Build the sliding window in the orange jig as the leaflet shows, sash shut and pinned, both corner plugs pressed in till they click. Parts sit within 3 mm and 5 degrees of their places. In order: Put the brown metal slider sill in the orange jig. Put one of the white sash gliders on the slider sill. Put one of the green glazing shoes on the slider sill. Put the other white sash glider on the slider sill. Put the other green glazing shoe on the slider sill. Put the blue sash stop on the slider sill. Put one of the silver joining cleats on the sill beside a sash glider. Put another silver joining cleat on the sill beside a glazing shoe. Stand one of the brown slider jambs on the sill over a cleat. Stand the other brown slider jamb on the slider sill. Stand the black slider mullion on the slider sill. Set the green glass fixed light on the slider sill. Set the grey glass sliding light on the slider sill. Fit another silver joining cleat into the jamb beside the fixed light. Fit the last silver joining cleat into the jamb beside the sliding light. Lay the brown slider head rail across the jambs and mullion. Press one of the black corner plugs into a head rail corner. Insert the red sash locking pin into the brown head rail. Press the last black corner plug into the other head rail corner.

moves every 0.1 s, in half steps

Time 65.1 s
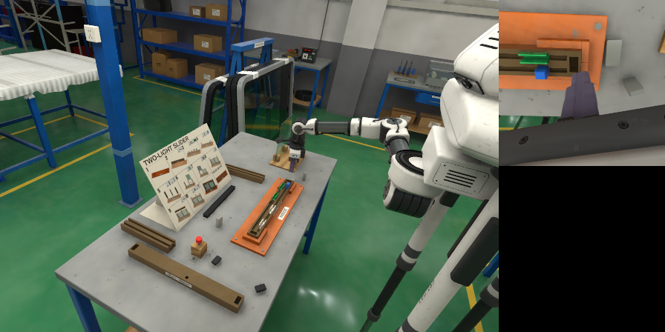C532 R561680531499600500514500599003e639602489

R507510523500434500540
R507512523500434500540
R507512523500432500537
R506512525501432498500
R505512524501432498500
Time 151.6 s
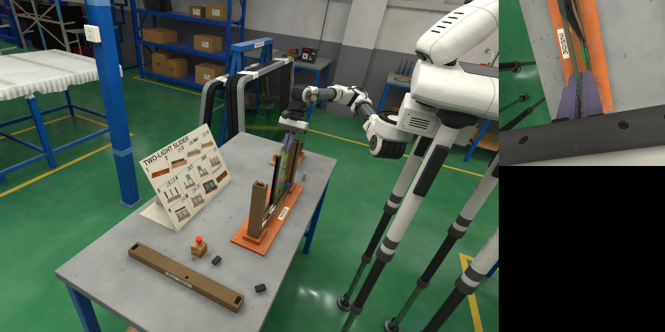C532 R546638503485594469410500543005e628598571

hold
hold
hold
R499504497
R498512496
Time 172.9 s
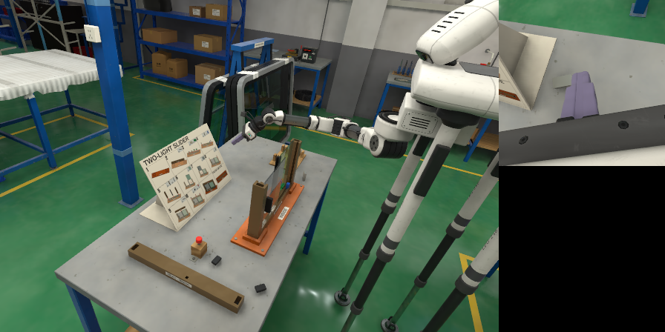C532 R489669572429570501502501600000e620635568

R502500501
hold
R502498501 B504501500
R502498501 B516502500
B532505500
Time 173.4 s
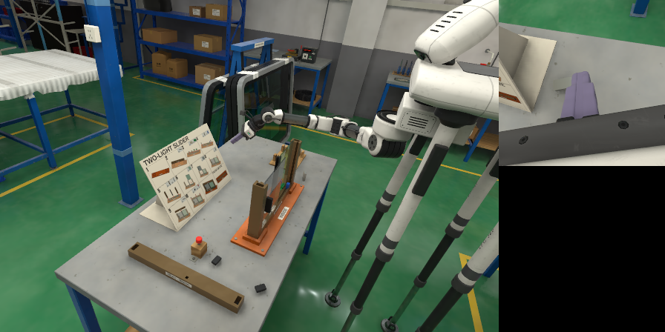C532 R487668573429570501502501600000e619634569

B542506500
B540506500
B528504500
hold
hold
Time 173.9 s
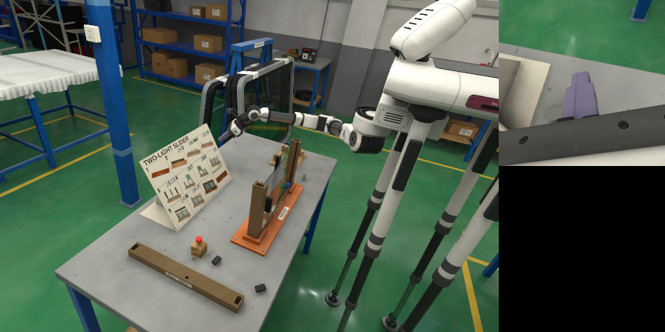C532 R471670578429570501502501600000e603634574

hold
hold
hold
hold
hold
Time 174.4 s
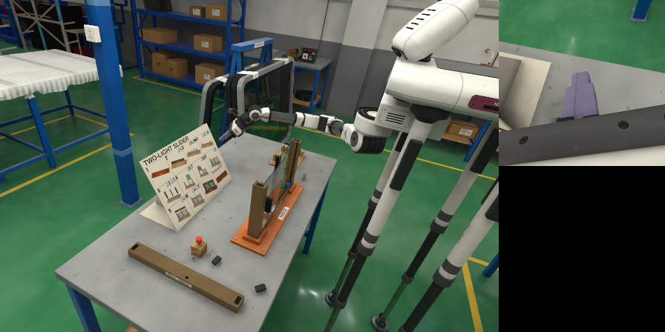C532 R472669578429570501502501600000e604634574

hold
hold
R501506494500486496500
R502510485500470493540
R503514479501454491540
R505518475503444488540
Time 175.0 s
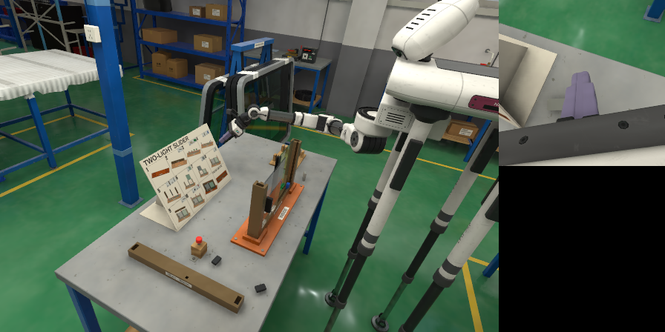C532 R472671576433573488484501599000e601634574

R507522472505438487540
R507522472505436487540
R509522473507436488531
R508522475509434489500
R510524476511434490500
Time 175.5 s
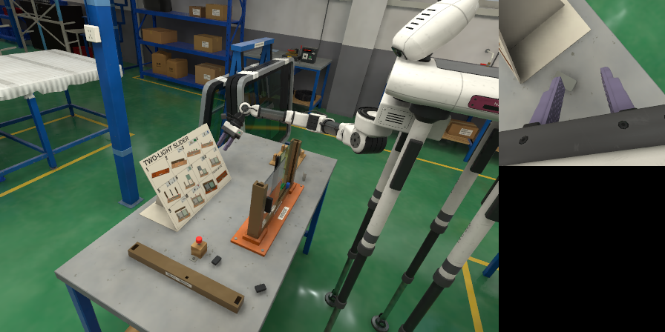C532 R474676569456581461434500575047e588632571

R511524478511436490500
R511524481512436491500
R511526481514436492500
R511530481513436494500
R509534485514440497500
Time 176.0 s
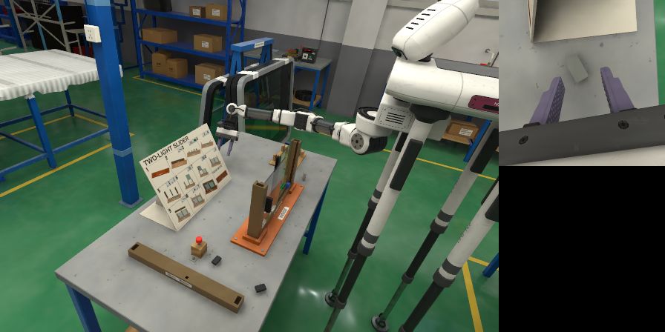C532 R477683564486588454404500528047e571628563

R506536490510454499500
R504538493507470500500
R502532497503484499500
R501522498
R500510500
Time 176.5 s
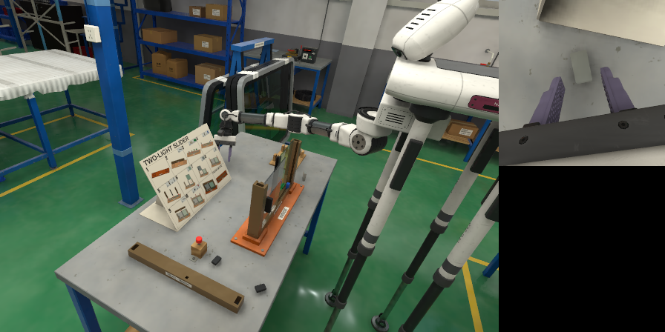C532 R478691562498590456400499503047e564630558

hold
hold
hold
R500516500
R500532500502500501500
R500542500
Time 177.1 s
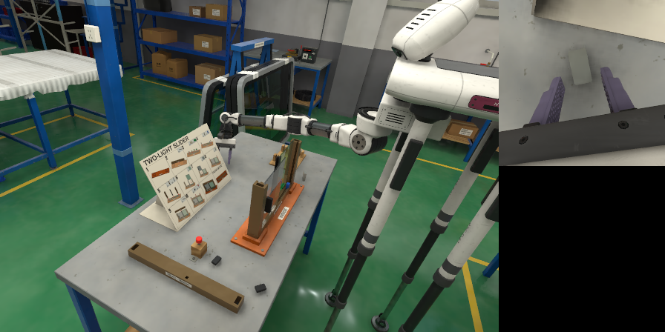C532 R478696562498590457400499503047e563631557

R500538500
R500524500
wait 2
R500500500500500500460
R500500500500500500460
R500500500500500500460
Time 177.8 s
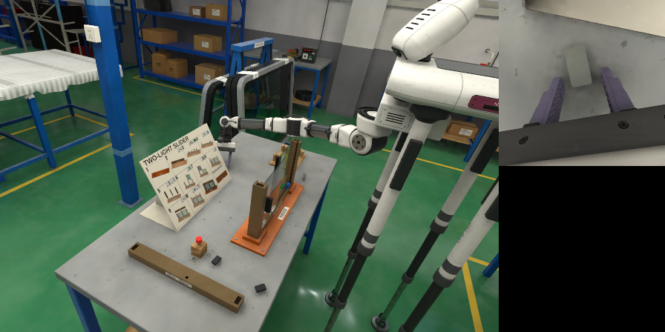C532 R477700562498590457400499503047e563633556

hold
hold
R500500500500500500464
hold
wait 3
R500482500
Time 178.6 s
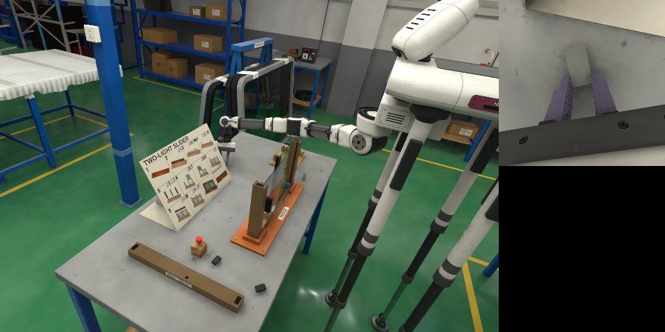C532 R478700562498590457400499503024e563633556

R502460504503502499500
R518436520512504500500
R537426540523506500500
R554422558536510498500
R563426566541512497500
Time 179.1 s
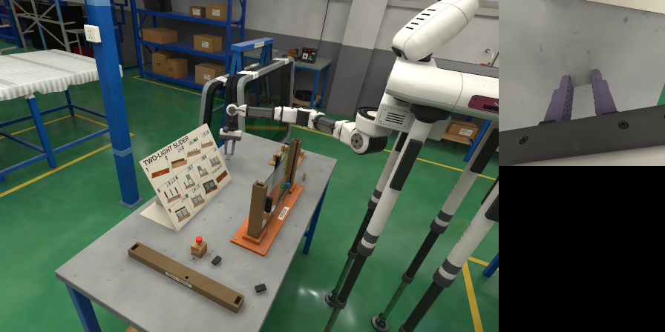C532 R486683571496597476400498508024e574625566

R569428571545514494500
R571428572545514494500e568440534
R571426572546514493500
R571426572545512492500
R573426573546512490500
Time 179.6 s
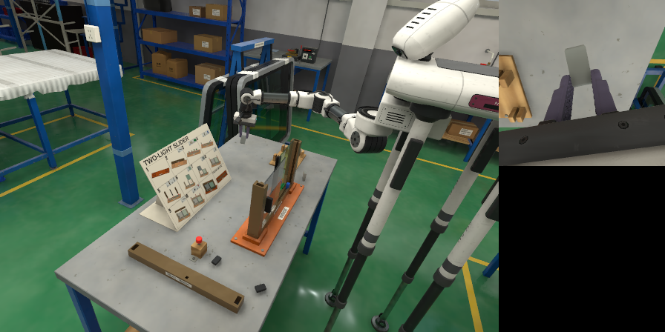C532 R504665589502599516402498519024e592608575

R574422572544514489500
R575422570544514489500
R573420569545514487500
R573422569545512487500
R573420569544512484500
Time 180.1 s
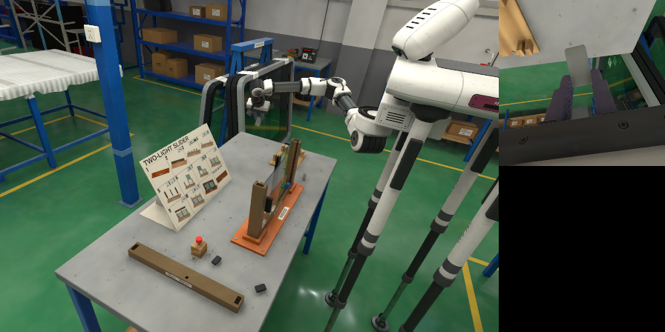C532 R521647605513586549404498529024e603590575

R576420568544514484500
R574418567544514484500
R577418567543514482500e525452485
R573418564542512481500e521458484
R565428555536512482500
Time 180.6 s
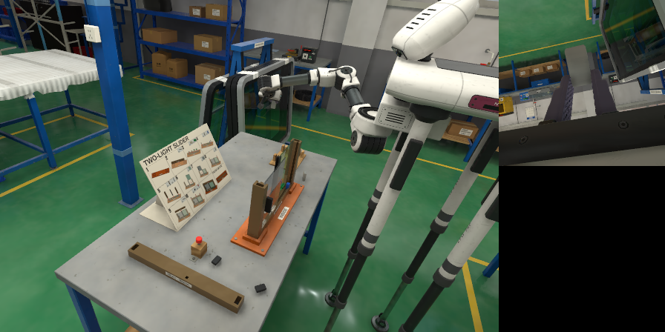C532 R542625624533556576409499541024e611577571

R552440545530510485500
R537458531522506490500
R524474519513504494500
R509490508
hold
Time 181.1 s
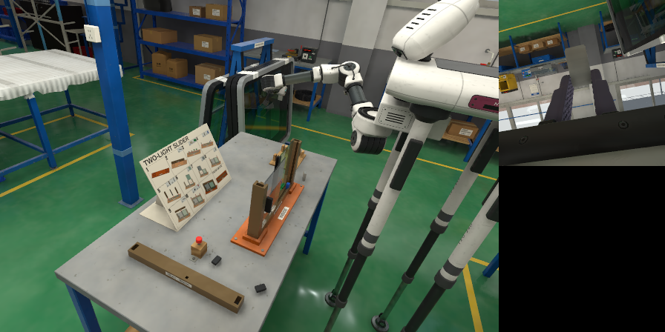C532 R549617630540543581411499545024e613571569

hold
hold
hold
B498502500
B495507500
R501498498 B492512500
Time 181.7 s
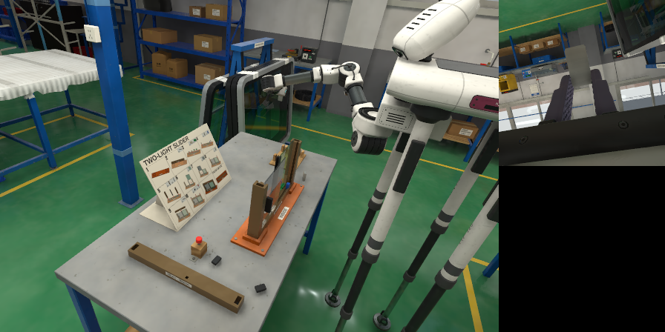C532 R550618628540543581411499545024e613571568

B489517500
B485522500
B482526500
B479530500
B477534500
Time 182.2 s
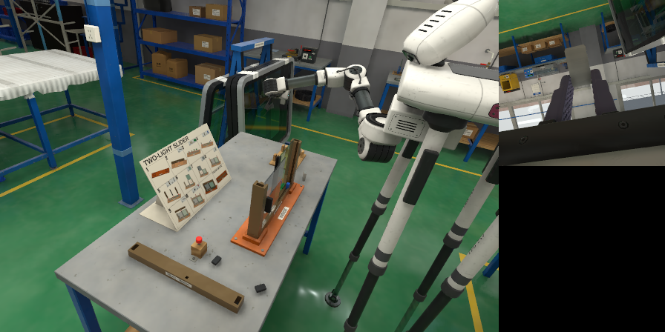C532 R551617615540543581411499545024e614571554

B475538500
B473540500
B471542500
B470544500
B470545500
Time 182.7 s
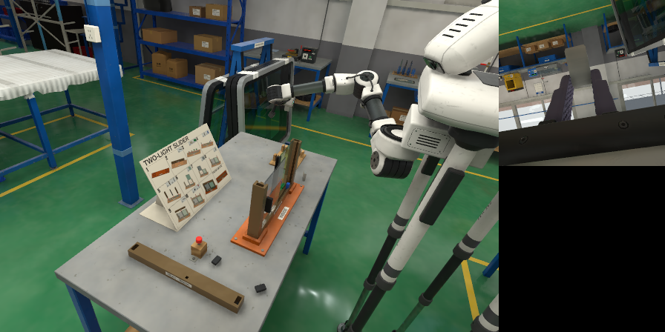C532 R554617587540543581411499545024e617571529

B469546500
B469546500
B469546500
B470544501
B471543501
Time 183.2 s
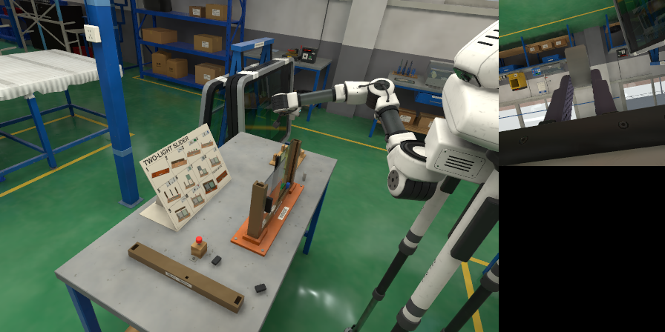C532 R557617559540543581410499544024e620571501

B473540500
B474538500
B476535500
B479531500
B482527500
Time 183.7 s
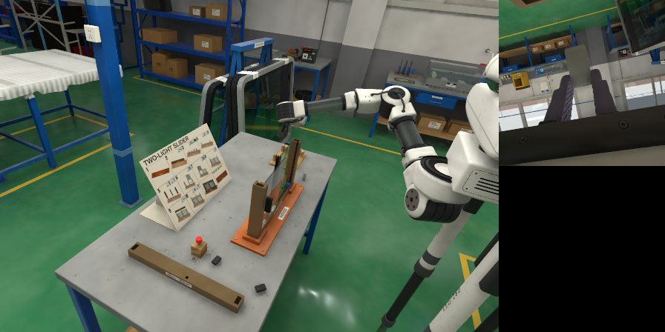C532 R560617537540543581410499545024e623571478

B485522500
B488518500
B491513500
B494508500
hold
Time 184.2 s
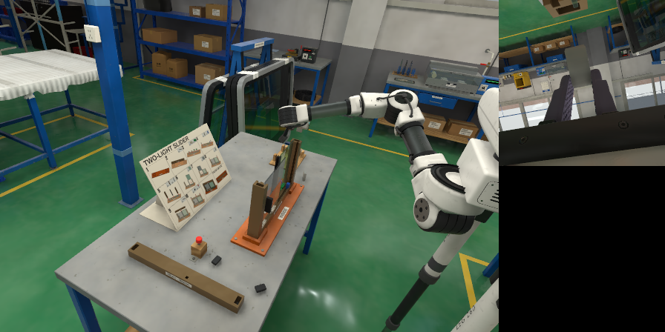C532 R561617528540543581410499545024e624571468

hold
hold
hold
hold
R496510495
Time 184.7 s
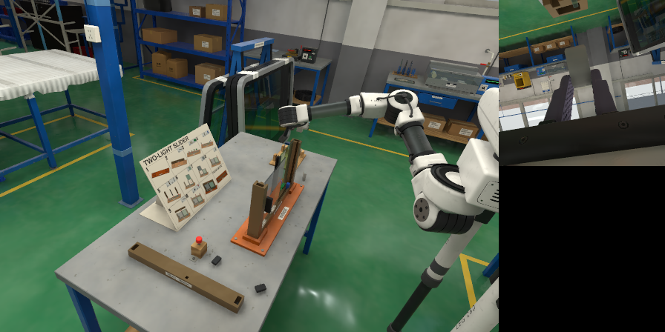C532 R561617529540543581410499545024e624571468

R492524490
R492536490
R496538495
R500530500
R500518500
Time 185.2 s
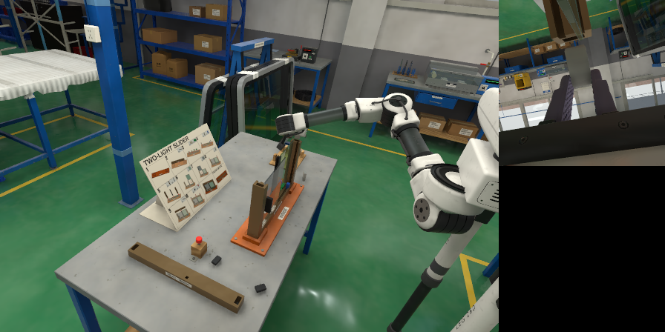C532 R560625527540543581411499545024e622575469

hold
hold
hold
R500506500
R500512500
R500518500
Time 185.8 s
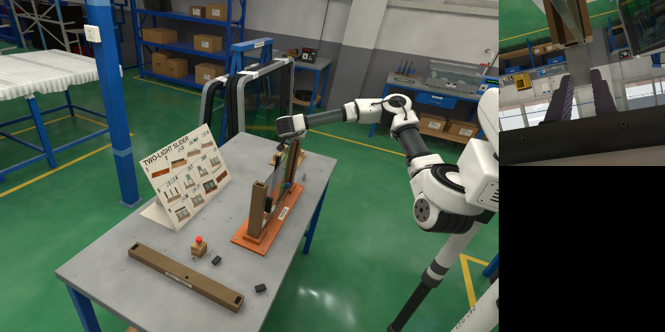C532 R560626527540543581411499545024e622576470

R500520500
R500524500
R500526500
R500526500
R500524500
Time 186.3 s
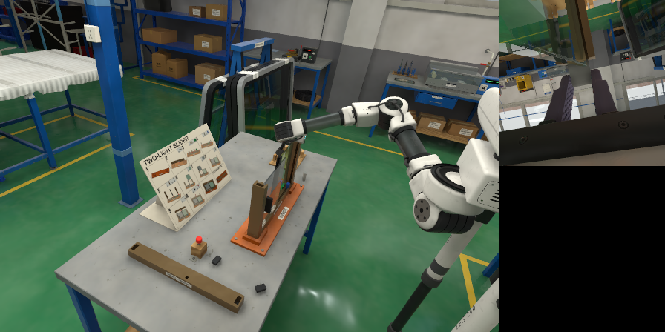C532 R560632527541544580411499546024e621579471

hold
R497510501
hold
R499506502
R500504500
R500494500
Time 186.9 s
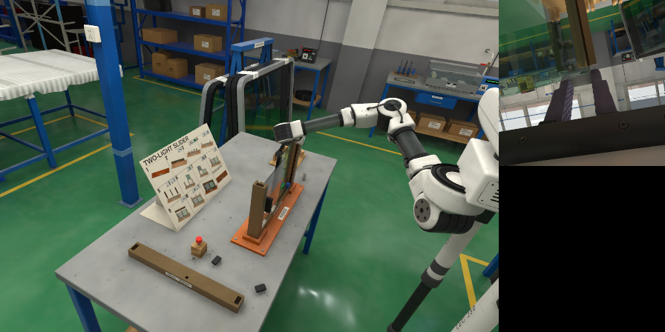C532 R560634527541544580411499546024e621580471

R499482502
R499470502
R498464499
R503468499
R500474500
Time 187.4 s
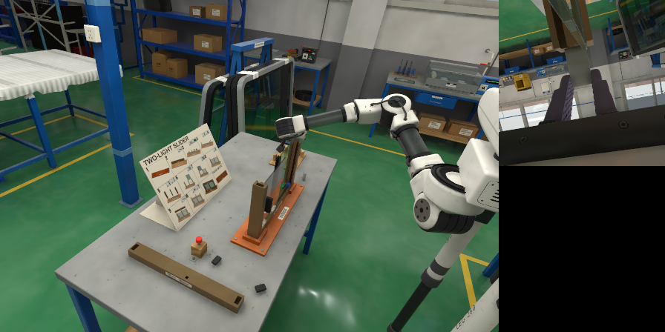C532 R560627527540543581410499544024e622576470

R500484500
hold
hold
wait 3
R499500502
hold
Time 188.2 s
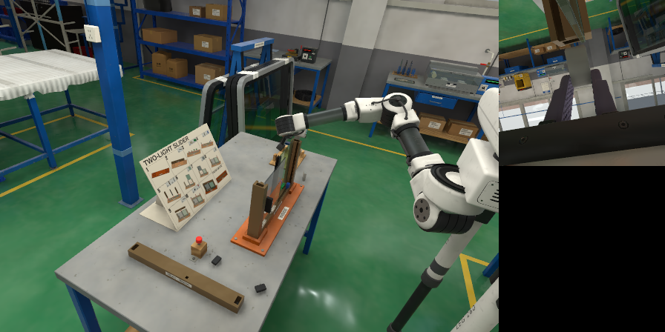C532 R560625527540543581411499545024e622575469

R499502502
hold
R500500500
hold
R500502500
R500508500
R500516500
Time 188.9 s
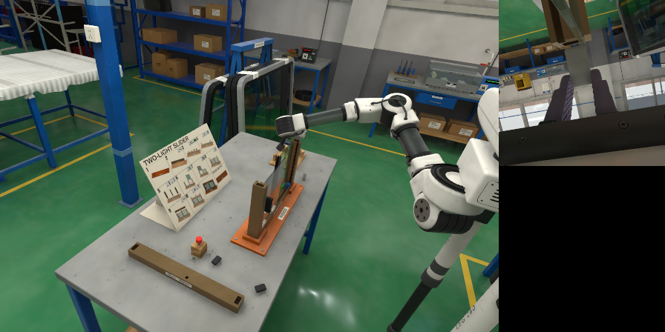C532 R560626527540543581411499545024e622575469

R500520500e500516507
R500522500
R500524500
R500526500
R500526500
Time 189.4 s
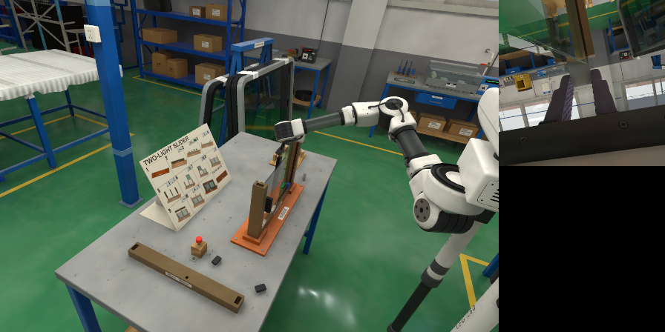C532 R560632527540543580411499545024e621579471

R500522500
hold
hold
R499506502
hold
R499498502
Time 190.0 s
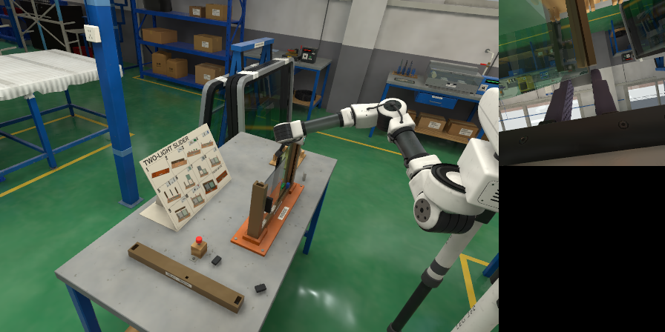C532 R560634527541544580411499546024e621580471

R499488502
R499476502
R497466501503494499500
R500464500
R502470501
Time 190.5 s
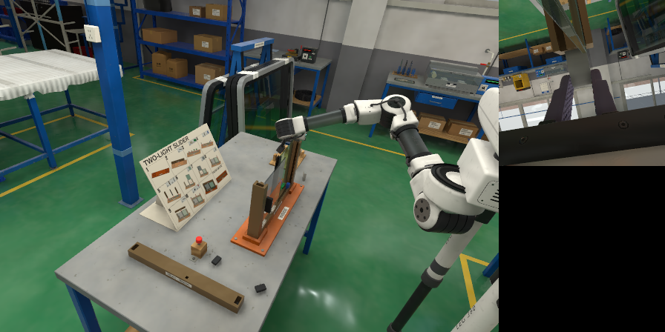C532 R560627527539543581410499544024e622576470

R500480500
R500490500500502500500
hold
R500500500
hold
R500504500
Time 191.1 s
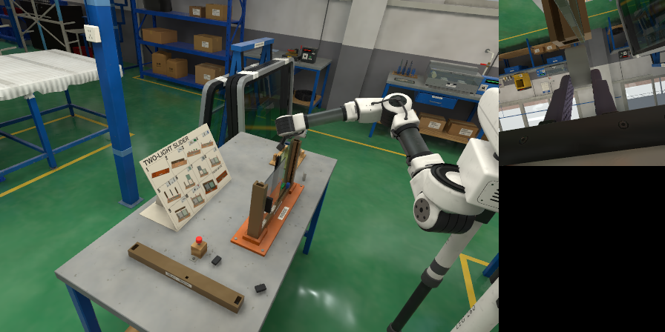C532 R560626527540543581410499545024e622575469

R500508500
R499514502
R497520501
R500524500
R500526500
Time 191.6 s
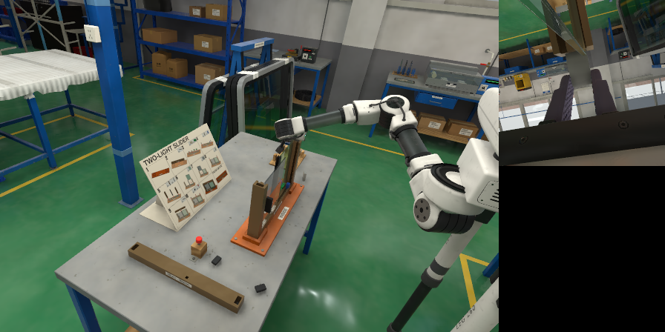C532 R560629528540543581410499545024e621577470

R500526500
R500524500
R500522500
hold
hold
